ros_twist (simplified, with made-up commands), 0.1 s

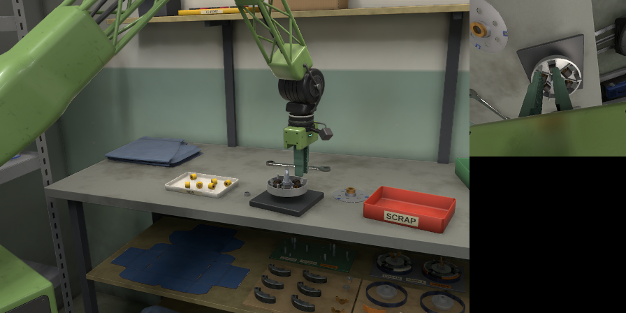R 914 -37 83, 0 0 -100, -98 -17 0, 18. Base. Camera -60 -734 511, 69 66 -30, 68 -73 -4

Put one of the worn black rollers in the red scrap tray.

twist: {linear: {x: -0.026, y: 0.012, z: -0.042}, angular: {x: -0.01, y: -0.03, z: -0.07}}
gripper: {position: 0.018}
cmd_vel: {linear: {x: 0.000, y: 0.000}, angular: {z: 0.00}}
